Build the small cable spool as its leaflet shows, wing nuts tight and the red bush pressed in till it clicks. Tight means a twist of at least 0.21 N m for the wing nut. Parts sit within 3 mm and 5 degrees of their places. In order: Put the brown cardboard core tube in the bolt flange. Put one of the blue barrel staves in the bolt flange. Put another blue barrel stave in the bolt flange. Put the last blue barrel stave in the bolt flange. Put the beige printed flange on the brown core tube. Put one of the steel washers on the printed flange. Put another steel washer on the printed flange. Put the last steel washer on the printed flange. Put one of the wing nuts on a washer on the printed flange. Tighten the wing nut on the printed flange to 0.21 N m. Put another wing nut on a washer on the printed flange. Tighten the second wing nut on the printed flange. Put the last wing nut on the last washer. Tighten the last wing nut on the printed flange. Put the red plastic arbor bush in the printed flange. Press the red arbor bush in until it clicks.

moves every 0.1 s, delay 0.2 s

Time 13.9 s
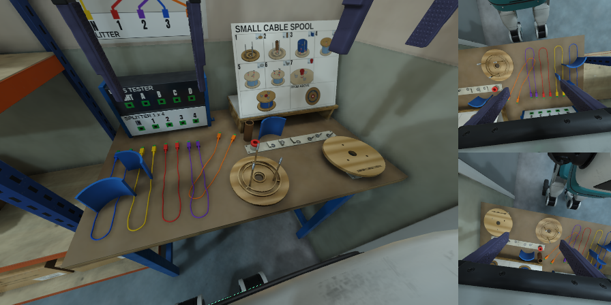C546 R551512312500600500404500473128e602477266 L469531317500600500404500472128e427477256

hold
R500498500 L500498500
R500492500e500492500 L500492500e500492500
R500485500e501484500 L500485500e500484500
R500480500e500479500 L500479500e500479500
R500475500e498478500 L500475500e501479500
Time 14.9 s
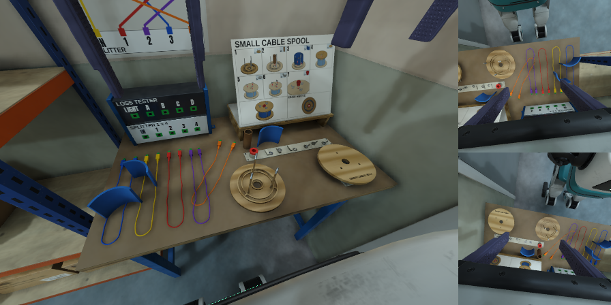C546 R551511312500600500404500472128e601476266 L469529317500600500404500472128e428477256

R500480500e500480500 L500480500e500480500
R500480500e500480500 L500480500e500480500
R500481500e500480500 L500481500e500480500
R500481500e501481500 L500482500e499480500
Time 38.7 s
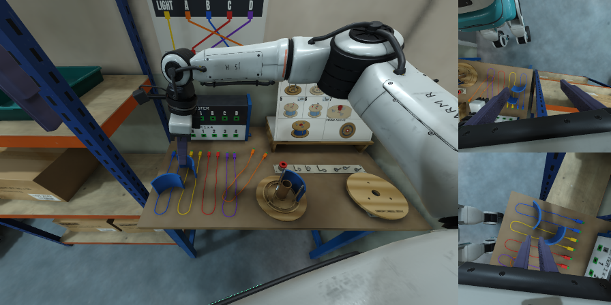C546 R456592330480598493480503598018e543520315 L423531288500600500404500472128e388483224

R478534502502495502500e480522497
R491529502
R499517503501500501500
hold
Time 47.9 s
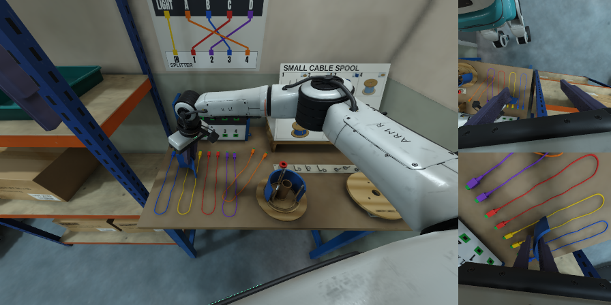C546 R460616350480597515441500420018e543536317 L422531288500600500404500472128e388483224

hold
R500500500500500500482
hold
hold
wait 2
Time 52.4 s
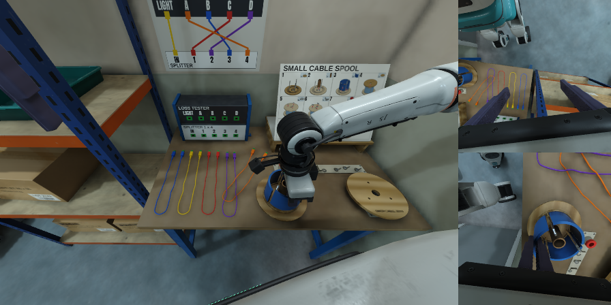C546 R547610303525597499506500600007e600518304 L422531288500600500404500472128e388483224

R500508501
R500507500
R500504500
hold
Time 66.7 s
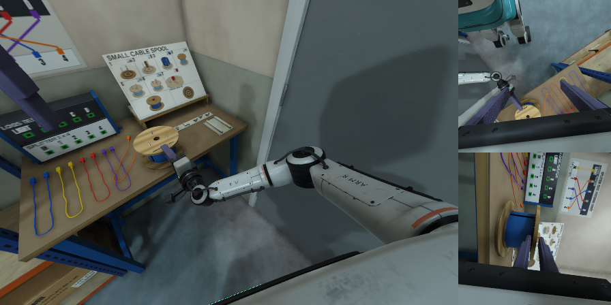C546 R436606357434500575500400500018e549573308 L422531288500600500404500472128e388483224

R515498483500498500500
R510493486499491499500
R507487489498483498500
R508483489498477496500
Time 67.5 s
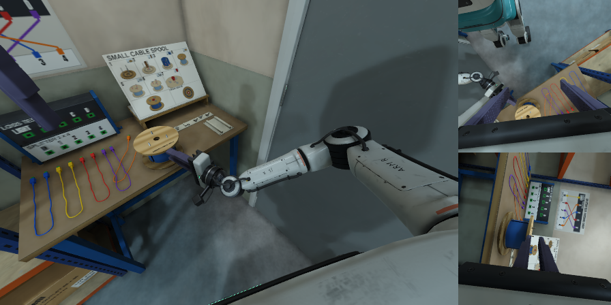C546 R447598343412509547491400503018e575555314 L422531288500600500404500472128e388483224

R524497492495484485500
R525499494496487484500
R527500496496488483500
R533502499495489480500
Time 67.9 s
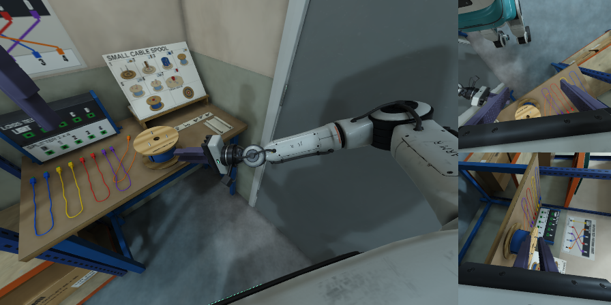C546 R457596339407532520469405505018e588542313 L422531288500600500404500472128e388483224

R540504503494491477500e508469496
R546504507494494473500e503463496
R551505511494497470500
R554503515495501469500
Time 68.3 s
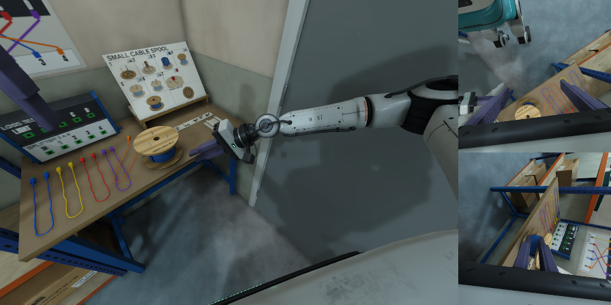C546 R473597339420560503440420506018e593529310 L422531288500600500404500472128e388483224

R556501517496504469500
R556498518496506469500e482465498
R554495518497508471500e481473500
R549493516498510474500e485483500
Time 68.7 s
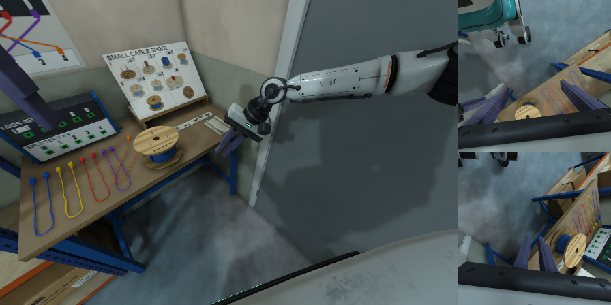C546 R497598345455589499411455513018e588513309 L422531288500600500404500472128e388483224

R544493514498510477500e487491501
R535492511499509481500e489496502
R526493508500507486500
R514496504500504492500
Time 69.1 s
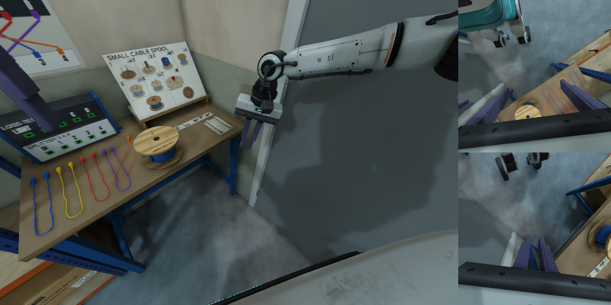C546 R518595352490599499404490527018e584508309 L422531288500600500404500472128e388483224

hold
hold
hold
hold
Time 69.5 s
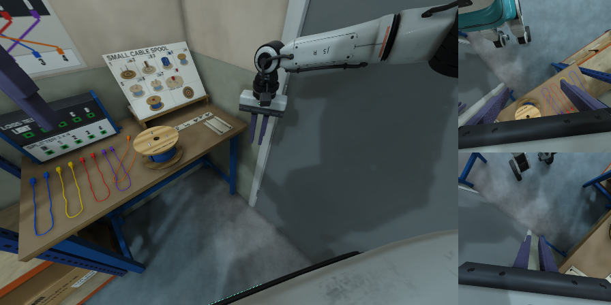C546 R523593353500600500405500532018e582508309 L422531288500600500404500472128e388483224

hold
R500500500 B503500502
B512500509
B524500519
B536501528
B547502535
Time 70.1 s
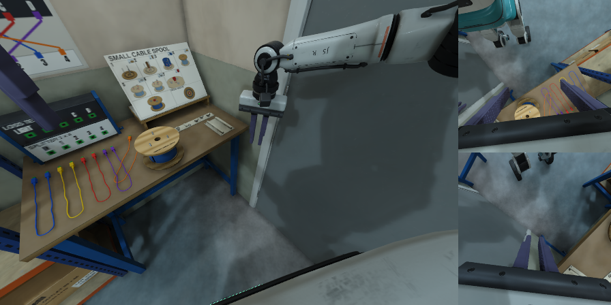C546 R523593353499600500405499532018e580508312 L422531288500600500404500472128e387483225

R498501501 B555502541
B559502545
L499500500 B561503547
L499500499 B562503547
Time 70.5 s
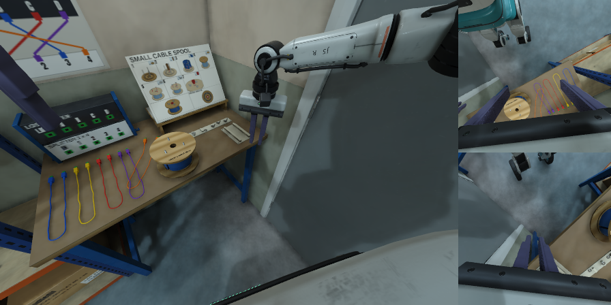C546 R523593353500600500405500532018e579508314 L422531288500600500404500472128e387483225

B559502545
B553502540
B545502534
B535501527
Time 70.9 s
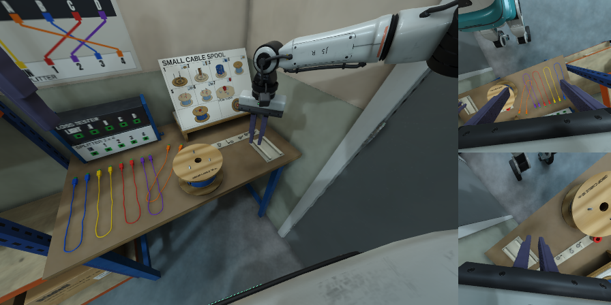C546 R523593353500600499405500532018e580507313 L422531288500600500404500472128e387483224

B523500519
R502499499 L502499499 B511500509
hold
hold
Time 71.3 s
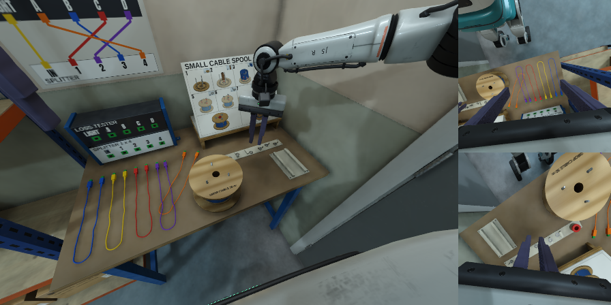C546 R523593353500600499405500532018e582507309 L422531288500600500404500472128e388483223

hold
hold
hold
hold
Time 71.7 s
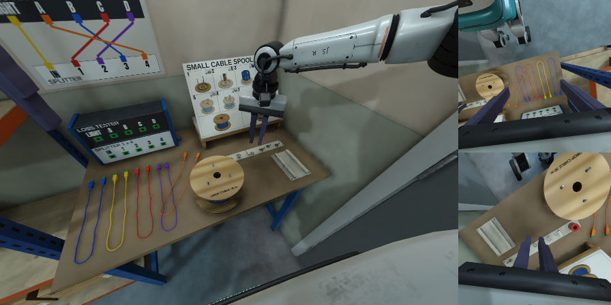C546 R523593353500600500405500532018e582508309 L422531288500600500404500472128e388483224

R501507506500510500507
R502516512500520500500e497515507
R504523518500529500500
R505527522500535500500
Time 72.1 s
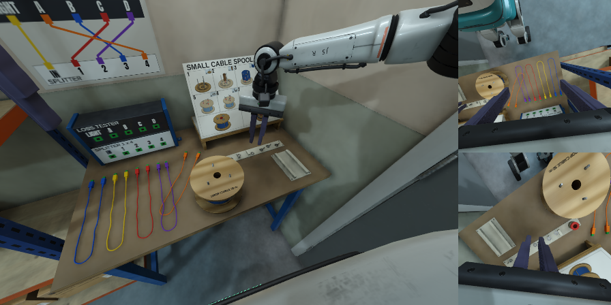C546 R524595355500600500409500542018e581510311 L422531288500600500404500472128e388483224

R504529522500538500500
R503530522501538500500e489523509
R504531523501538500500
R505531522500535500500
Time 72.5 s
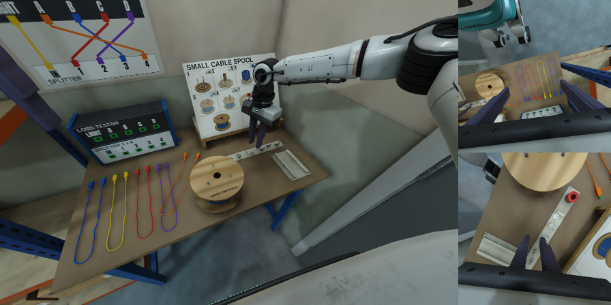C546 R526607364500600499443501582025e576519315 L422531288500600500404500472128e388483224

R503528515501524500500
R501524507501513500500
R501514503501505500500
hold
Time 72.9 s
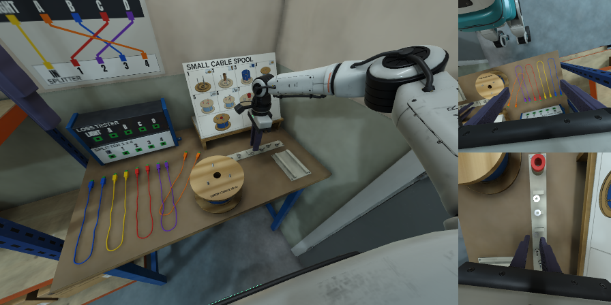C546 R527620372500600499484501599025e571528317 L422531288500600500404500472128e388483224

R500500500
hold
R500501500500500500500
R500506500
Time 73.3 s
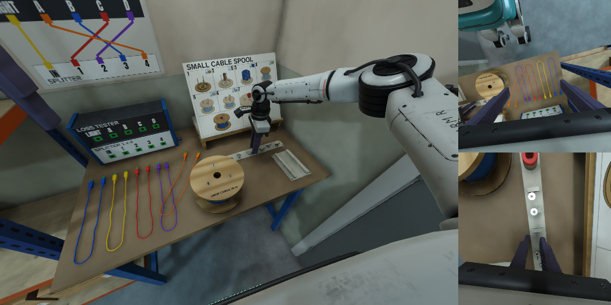C546 R527623372500600500487500599025e571528317 L422531288500600500404500472128e388483224

R499511500
R499512500
R500511500
R500508500
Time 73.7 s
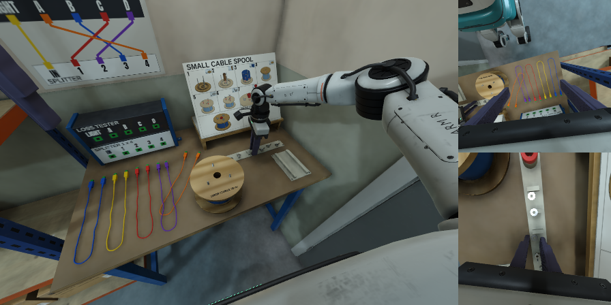C546 R527626372500600500487500599025e570530318 L422531288500600500404500472128e388483224

hold
R500503500
R500503500500500500488
hold
hold
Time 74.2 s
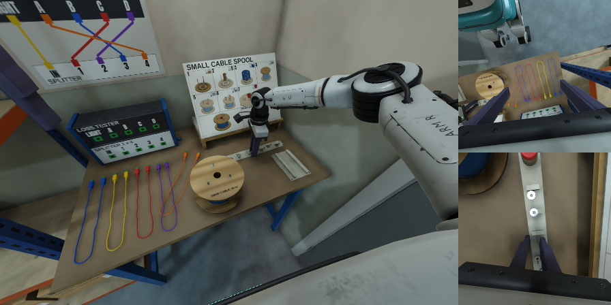C546 R527628372500600500487500599025e570531318 L422531288500600500404500472128e388483224

hold
hold
hold
R500490499
R499475496
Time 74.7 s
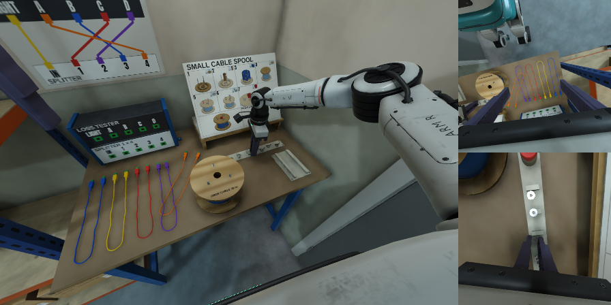C546 R527628372500600500487500599016e570531318 L422531288500600500404500472128e388483224

R494462489
R488460479
R483466468
R480475461e505473493
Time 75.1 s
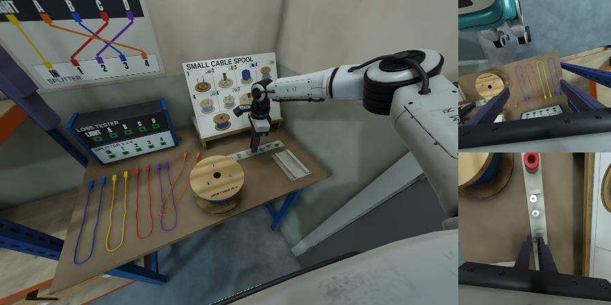C546 R525616369500600500487499599016e574522316 L422531288500600500404500472128e388483224

R478479457
R476481456
R476482456
R476481456
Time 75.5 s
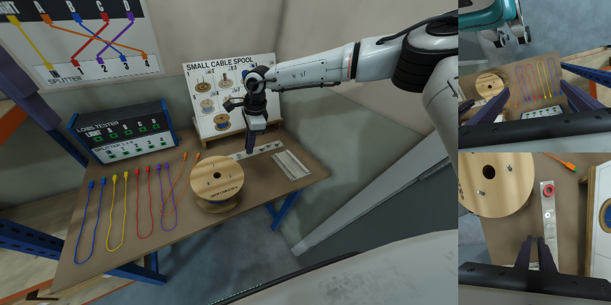C546 R516605351500600501487499599016e576511313 L422531288500600500404500472128e388483224

R477481457
R478482458
R482486466
R487490475e491488496
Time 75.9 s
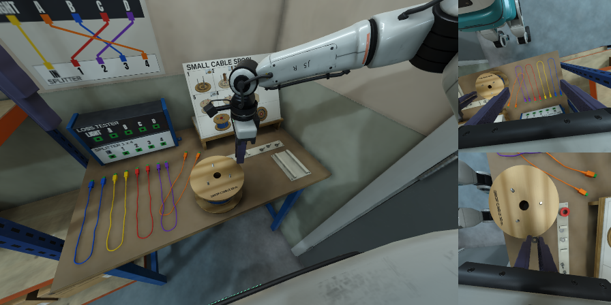C546 R506596332500600501487499599016e573504310 L422531288500600500404500472128e388483224

R493495487
R498499496
hold
hold
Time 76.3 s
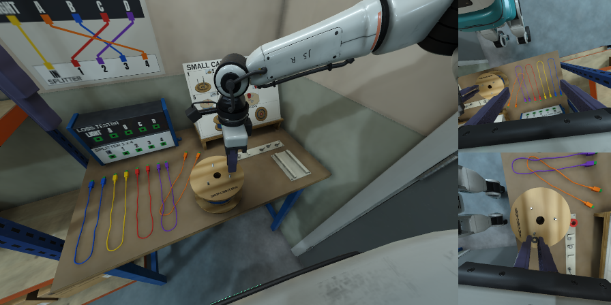C546 R501593323500600501487499599016e570500309 L422531288500600500404500472128e388483224

R499509500
R498518500
R498519500
R498515500
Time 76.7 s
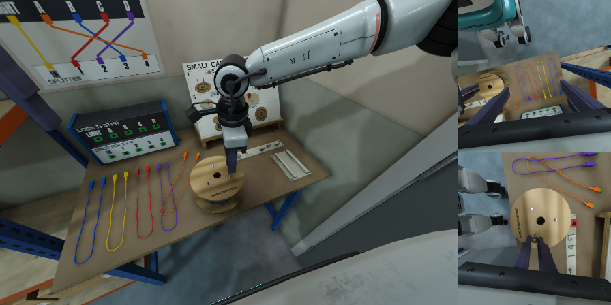C546 R501596323500600500487500599016e569502310 L422531288500600500404500472128e388483224

R500511500
R500510500
R500509500
R500508500
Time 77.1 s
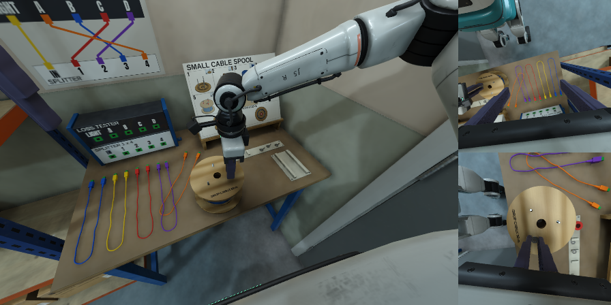C546 R500602323500600500487500599016e568505311 L422531288500600500404500472128e388483224

R500505500
hold
hold
R500500500500500500510
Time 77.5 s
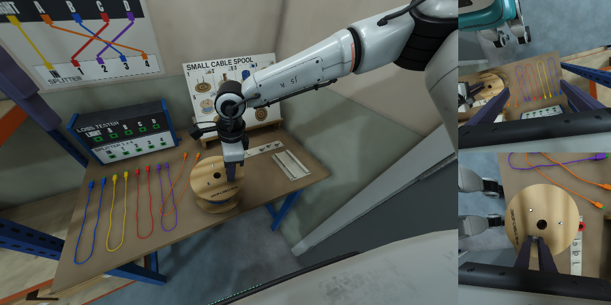C546 R500605323500600500487500599016e568506312 L422531288500600500404500472128e388483224

hold
hold
hold
hold
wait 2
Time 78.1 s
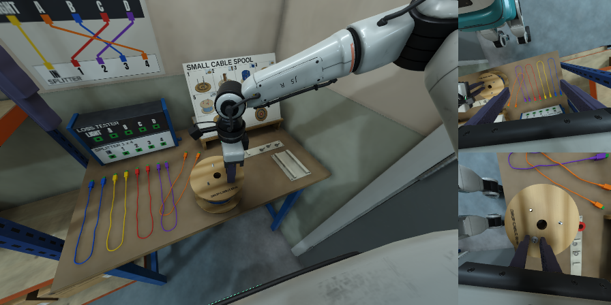C546 R500605323500600500487500599026e568506312 L422531288500600500404500472128e388483224

hold
R500488503
R500477509500498500500
R502478524500495500500
R503485538500493500500
R504492546500492500500e496508504
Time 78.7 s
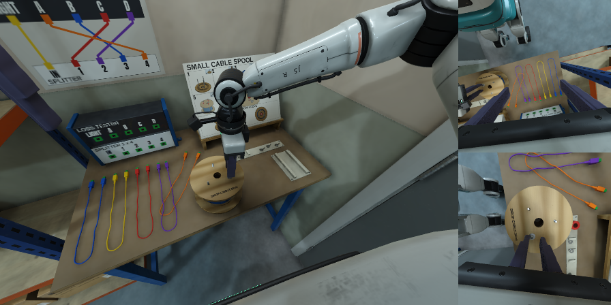C546 R500597328500600500483500599026e569505311 L422531288500600500404500472128e388483224

R504499549500491500500e491512506
R504506549500491500500e487517508
R503513546501492500500
R503524540501493500500
